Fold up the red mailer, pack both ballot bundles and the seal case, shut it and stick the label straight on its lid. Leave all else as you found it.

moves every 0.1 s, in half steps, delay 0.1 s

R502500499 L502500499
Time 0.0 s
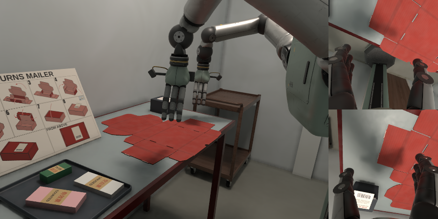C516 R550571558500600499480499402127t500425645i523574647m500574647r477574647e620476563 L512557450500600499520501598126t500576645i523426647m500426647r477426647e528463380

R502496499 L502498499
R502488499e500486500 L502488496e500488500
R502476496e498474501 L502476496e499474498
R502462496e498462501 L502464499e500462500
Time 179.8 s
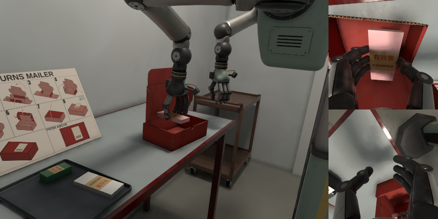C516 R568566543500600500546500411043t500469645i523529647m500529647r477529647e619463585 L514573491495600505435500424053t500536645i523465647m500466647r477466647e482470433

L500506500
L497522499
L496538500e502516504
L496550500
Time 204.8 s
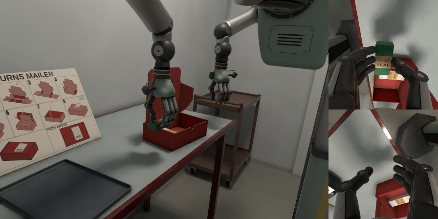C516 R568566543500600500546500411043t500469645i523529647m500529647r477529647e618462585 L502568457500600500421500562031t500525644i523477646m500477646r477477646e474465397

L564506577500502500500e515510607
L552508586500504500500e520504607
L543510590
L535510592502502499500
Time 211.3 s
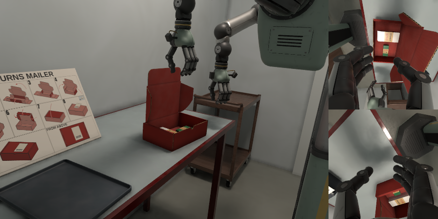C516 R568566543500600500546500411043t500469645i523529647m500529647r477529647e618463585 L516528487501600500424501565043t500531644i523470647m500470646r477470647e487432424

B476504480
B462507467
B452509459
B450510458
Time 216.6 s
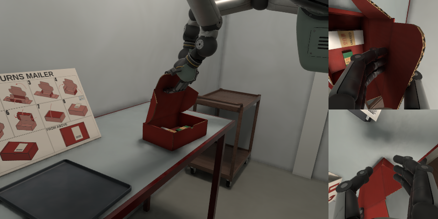C516 R527547552492599491599509508043t500469645i523529647m500529647r477529647e602452543 L508549498451576543442435549000t500516646i523500644m500500644r477499644e503446427

hold
hold
L500502500500500500500
hold
L497506502
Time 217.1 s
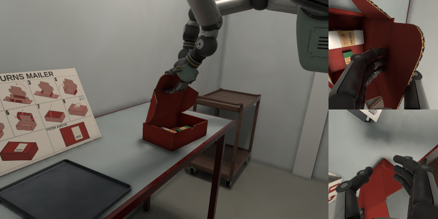C516 R526547553492599491599509508043t500469645i523529647m500529647r477529647e602452543 L508548497451576542442435549000t500515646i523499645m500499644r477499645e503445427

hold
hold
hold
hold
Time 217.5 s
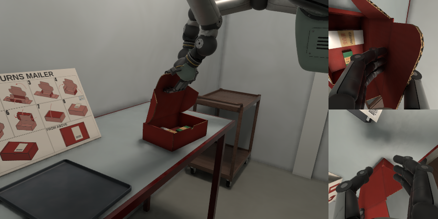C516 R526547553492599491599509508043t500469645i523529647m500529647r477529647e602452543 L508548498451576542442435549000t500515646i523499645m500499644r477499645e503445427

L502502499500500500500
hold
L500502500
hold
L502500499500500500500
hold
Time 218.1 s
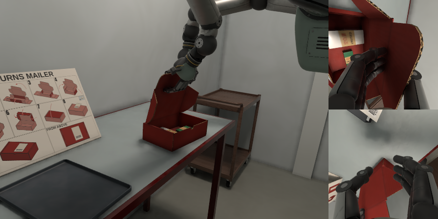C516 R526547553492599491599509508043t500469645i523529647m500529647r477529647e602452543 L508548498452577542441436550000t500515646i523499645m500498645r477498645e503445427

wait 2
Lt500487494
Lt500495498i500502499m500501499r500502499
Lt500501500i500499500m500499500r500499500
hold
Li500499500m500499500r500499500
Lt500500499i500499500m500499500r500499500
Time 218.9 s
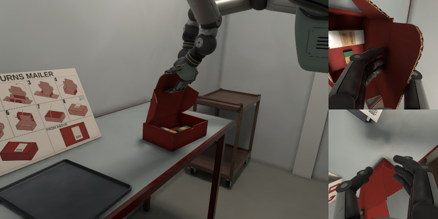C516 R526547553492599491599509508043t500469645i523529647m500529647r477529647e602452543 L508548498452577542441437550002t500517646i523498645m500497645r477497645e502445426

Lt500502499i500497500m500497500r500497500
Lt500505499i500491501m500491501r500491501
Li500487501m500489501r500488501
Li500491501m500492501r500491501
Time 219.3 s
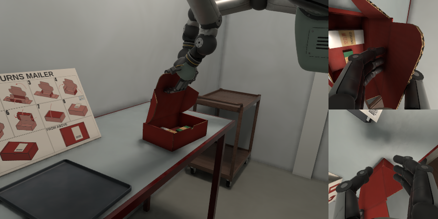C516 R526547553492599491599509508043t500469645i523529647m500529647r477529647e602452543 L508548498452577542441436550008t500519645i523494645m500494645r477494645e503445426

Lt500501499m500496501r500496501
L498502501497500499500m500498501
L493502504495500496500t500499500
L493492504492500491500t500499500
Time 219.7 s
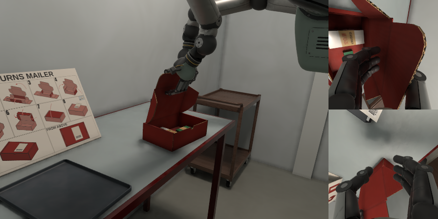C516 R526547553492599491599509508043t500469645i523529647m500529647r477529647e602452543 L508548498452578541441437550018t500522645i523485646m500486646r477485646e503445427

L494482502486500485500t500498500
L494472502482500480500
L495464503480500477500t500498500
L493460507479500475500
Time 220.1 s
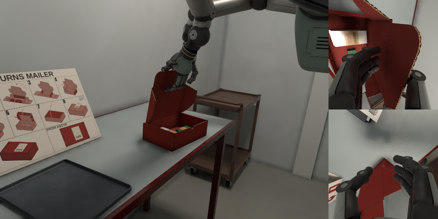C516 R526547553492599491599509508043t500469645i523529647m500529647r477529647e602452543 L506545499461586533435448556018t500521645i523485646m500485646r477485647e502442423

L489462509478500474500t500498500
L486460511478500474500t500499500
L484458515479500475500
L480452518479500475500
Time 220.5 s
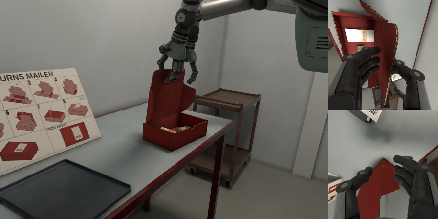C516 R526547553492599491599509508043t500469645i523529647m500529647r477529647e602452543 L504536501478596519427471562016t500519645i523485646m500485646r477485647e502438422

L479448519480500477500t500499500
L485450514486500483500t500498500
L489454509492500491500
R502500496 L495470503t500498500
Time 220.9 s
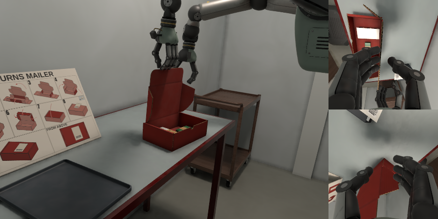C516 R526547553492599491599509508043t500469645i523529647m500529647r477529647e602452543 L500525504494600505424492565015t500519645i523485646m500485646r477485647e508435428

hold
L501500497500500500500
hold
Lm500501500r500501500
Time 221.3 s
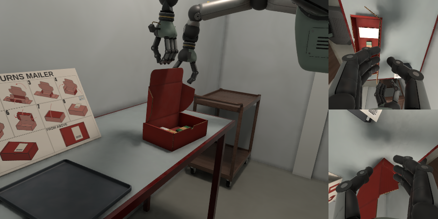C516 R526547553492599491599509508043t500469645i523529647m500529647r477529647e602452543 L499521505496600504424494565014t500517645i523485646m500485646r477485647e509433430

Lt500496500i500504500m500505500r500505500
hold
Lt500496500m500505500r500505500
Lt500496500i500504500m500505500r500505500
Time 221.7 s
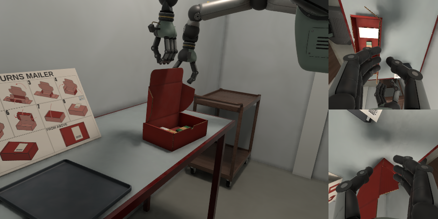C516 R526547553492599491599509508043t500469645i523529647m500529647r477529647e602452543 L499521505496600504424495565008t500514645i523488646m500489647r477489647e509433430

Lt500496500i500504500m500505500r500505500
Lt500496501i500504501m500505500r500505500
Lt500496501i500504501
L503502498t500495500i500504500
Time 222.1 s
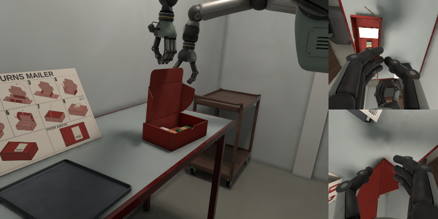C516 R526547553492599491599509508043t500469645i523529647m500529647r477529647e602452543 L499521505496600504424495565000t500510645i523492646m500494647r477494647e509433430

L512506490t500494497i500503498m500505498r500503498e498494494
L522508479t500496498i500502499m500504499r500502499
L520510482t500496498
L509512492m500504498
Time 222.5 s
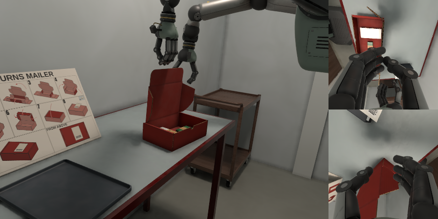C516 R526547553492599491599509508043t500469645i523529647m500529647r477529647e602452543 L501522503496600503424495565000t500508645i523496646m500494647r477497646e509432428

L502516499m500504498
L500518500
L500516500
L501514497501500502500
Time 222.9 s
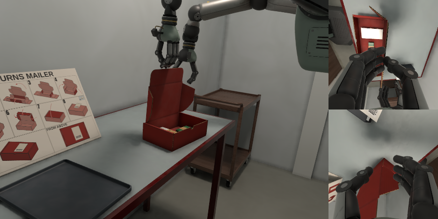C516 R526547553492599491599509508043t500469645i523529647m500529647r477529647e602452543 L502525502496600504424495565000t500508645i523496646m500494647r477498646e508434428

L507512493503500505500
L515510486507500507500t500497499
L523516480509500511500t500490496i500504499m500508497r500503499
L527522475511500514500t500482490i500508496m500512494r500508496
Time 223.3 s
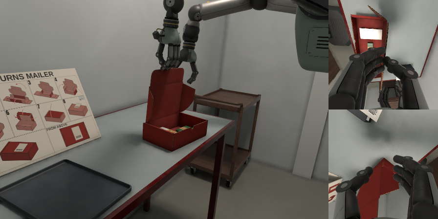C516 R526547553492599491599509508043t500469645i523529647m500529647r477529647e602452543 L503527501493600506424490565000t500508645i523496646m500494647r477498646e506434426

L529530474513500516500t500480489i500509496m500515494r500511496
L525536476513498516500t500485492i500505497m500513495r500508497
L521540481510498512500m500513495r500506498
L513540487504500507500t500486493
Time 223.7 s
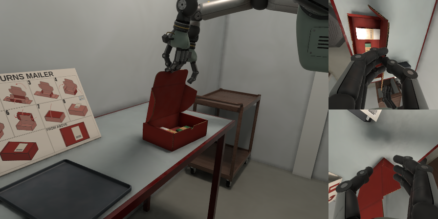C516 R527547552492599491599509508043t500469645i523529647m500529647r477529647e602452543 L509529497481597517426475563000t500505643i523501644m500493648r477500645e503434419

L506536494499500503500t500485492i500503498m500514494r500507497
Li500504498
Lt500484491m500515493r500508496
Lt500483491i500506497r500509496
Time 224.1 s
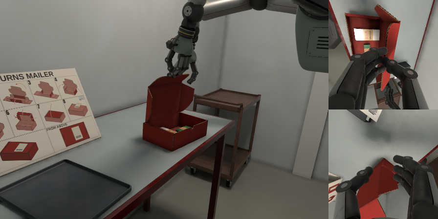C516 R526547553492599491599509508043t500469645i523529647m500529647r477529647e602452543 L510533495477595519427470562000t500505643i523499644m500493648r477500645e502435419

L502508496500500500500m500516493
L507520493506500506500t500482490i500507497
L513536491511500514500t500481489r500510495
L513552491515498519500i500507496m500517492
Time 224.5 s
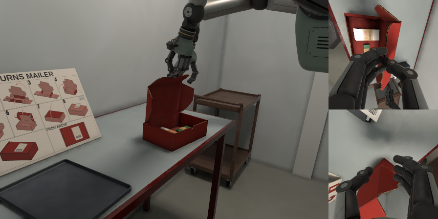C516 R526547553492599491599509508043t500469645i523529647m500529647r477529647e602452543 L511534495475595521428468561000t500505643i523499645m500493648r477500646e502436418

L508560495519498521500e503528527
L500564500521500525500
L493558507521500525500
L489546509518500520500t500486493i500500501m500515494r500506497
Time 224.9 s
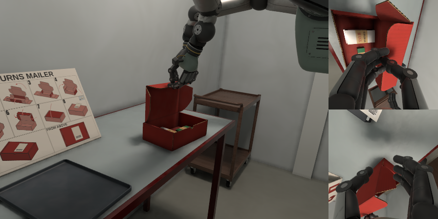C516 R526547553492599491599509508043t500469645i523529647m500529647r477529647e602452543 L512545494461586533435449556000t500504643i523504642m500492648r477502645e502441423

L488534510514500515500t500489494i500498502m500514494r500497501
L491518508509500511500t500490495
L497510502t500491495i500498501m500513494r500496501
Lt500490494i500499500m500514494
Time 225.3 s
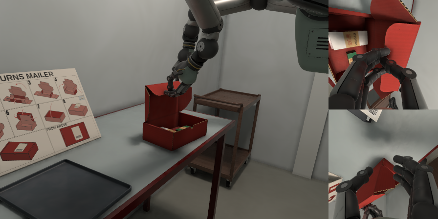C516 R526547553492599491599509508043t500469645i523529647m500529647r477529647e602452543 L509552496451577541441436550000t500502642i523504643m500491648r477506642e503447428

Lt500488493i500501500m500515494r500501500
Lt500485491i500502499m500517493r500502499
Lt500491494i500499500m500513494r500500501
Lt500498498i500495502m500509496r500495502
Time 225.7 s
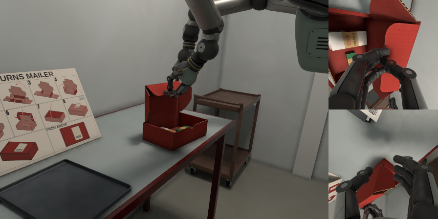C516 R526547553492599491599509508043t500469645i523529647m500529647r477529647e602452543 L509552497451576542442436550000t500502642i523504643m500491648r477505643e503448429

Lt500503501i500493503m500506498r500493503
Lt500504501i500494503
Lm500505499r500496502
Lr500498501
